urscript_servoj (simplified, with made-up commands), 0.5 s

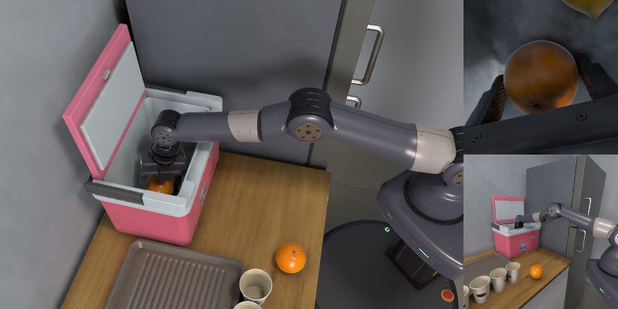R joints 40 81 20 11 68 65, 639 -435 55, 26 1 -97, -92 32 -24, 79. Torso joints 579. Camera 809 231 1090, -31 -51 -80, -85 52 -1
servoj([0.6977, 1.4209, 0.3500, 0.1880, 1.1789, 1.1426])
rq_move(73)
set_torso([0.579])

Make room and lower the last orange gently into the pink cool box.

servoj([0.6968, 1.4230, 0.3445, 0.1864, 1.1848, 1.1449])
rq_move(94)
